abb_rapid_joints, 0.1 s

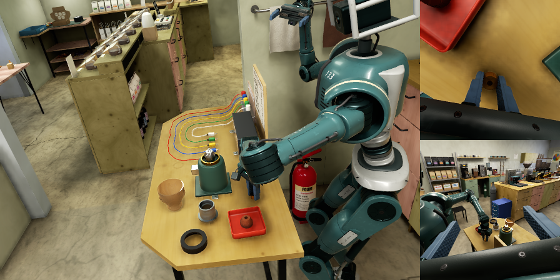R joints 50 44 24 117 -53 90 -16, 306 -244 521, 19 98 -7, 96 -18 21, 110. L joints 87 54 -116 122 -108 68 125, 348 217 15, 0 1 -100, 80 -60 -1, 23. Torso joints 409. Base. Camera 87 1086 798, 36 -78 -51, -93 -35 -12
T_ROB_R: MoveAbsJ [49.6,43.8,24.1,117.4,-52.8,89.9,-16.0], vmax, fine, tool0;
T_ROB_R: g_MoveTo 110.0;
T_ROB_L: MoveAbsJ [87.0,54.1,-116.1,122.0,-107.6,67.7,124.8], vmax, fine, tool0;
T_ROB_L: g_MoveTo 22.9;
Set_torso [409.3];
Set_base [0.0,0.0,0.0];

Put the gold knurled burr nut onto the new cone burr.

T_ROB_L: MoveAbsJ [87.4,54.4,-115.8,122.4,-107.1,68.2,124.8], vmax, fine, tool0;
T_ROB_L: g_MoveTo 0.0;
Set_base [-0.2,-0.1,0.0];
